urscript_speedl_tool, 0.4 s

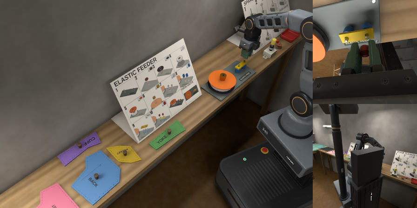R 459 992 1204, 0 100 -1, 72 0 69, 17. Base. Camera 1906, 0 75 66, 100 0 0

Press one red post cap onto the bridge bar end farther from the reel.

speedl(in_tool([0.000, 0.010, 0.020, 0.01, 0.00, 0.00]), a=5)
rq_move(255)
set_base([0.000, 0.000, 0.000])
